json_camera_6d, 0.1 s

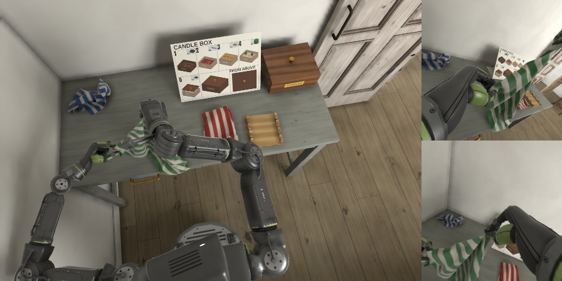R -222 -83 901, -38 4 92, -17 -99 -3, 0, tips 12 41 125, 24 47 124, 9 54 125, -10 43 56, -22 42 51. L -366 43 1050, 90 -4 43, 17 95 -27, 0, tips 16 -43 122, 24 -55 124, 6 -53 124, -10 -43 56, -22 -42 51. Base. Camera 2052, -2 -36 -93
{"right": {"position": [-0.222, -0.083, 0.901], "rotation": [-0.908, 0.167, -0.383, -0.170, -0.985, -0.028], "gripper": 0.000, "thumb": [0.012, 0.041, 0.125], "index": [0.024, 0.047, 0.124], "middle": [0.009, 0.054, 0.125], "ring": [-0.010, 0.043, 0.056], "little": [-0.022, 0.042, 0.051]}, "left": {"position": [-0.366, 0.043, 1.050], "rotation": [0.393, -0.321, -0.862, 0.174, 0.946, -0.273], "gripper": 0.000, "thumb": [0.016, -0.043, 0.122], "index": [0.024, -0.055, 0.124], "middle": [0.006, -0.053, 0.124], "ring": [-0.010, -0.043, 0.056], "little": [-0.022, -0.042, 0.051]}, "base": [0.000, 0.000, 0.000]}

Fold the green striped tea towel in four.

{"right": {"position": [-0.222, -0.083, 0.901], "rotation": [-0.908, 0.167, -0.383, -0.170, -0.985, -0.028], "gripper": 0.000, "thumb": [0.018, 0.069, 0.112], "index": [0.019, 0.036, 0.119], "middle": [0.005, 0.041, 0.119], "ring": [-0.010, 0.043, 0.056], "little": [-0.021, 0.041, 0.052]}, "left": {"position": [-0.366, 0.043, 1.050], "rotation": [0.393, -0.321, -0.862, 0.173, 0.946, -0.273], "gripper": 0.000, "thumb": [0.018, -0.062, 0.113], "index": [0.022, -0.046, 0.120], "middle": [0.005, -0.044, 0.119], "ring": [-0.011, -0.044, 0.055], "little": [-0.022, -0.042, 0.051]}, "base": [0.000, 0.000, 0.000]}
